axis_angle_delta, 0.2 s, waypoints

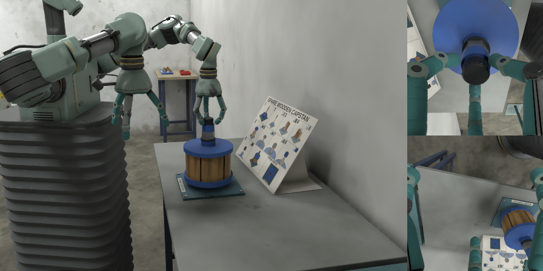R 384 -320 327, 0 0 -100, 0 100 0, 142, tips 0 -82 147, 71 41 147, -71 41 147. L 538 30 253, 0 1 -100, -69 -73 -1, 43, tips 0 29 147, 26 -15 147, -25 -15 147. Base. Camera 678 -1242 599, -12 95 -30, 99 12 0

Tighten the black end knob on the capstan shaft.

right position: 0.0 0.0 0.0; rotation: -1.00 -0.08 0.04 0.1
left position: 0.0 0.0 0.0; rotation: 0.05 -0.03 -1.00 0.1; gripper: 3.5; thumb: 0.0 -0.5 0.0; index: -0.5 0.3 0.0; middle: 0.4 0.3 0.0
base: 0.0 0.0 0.0
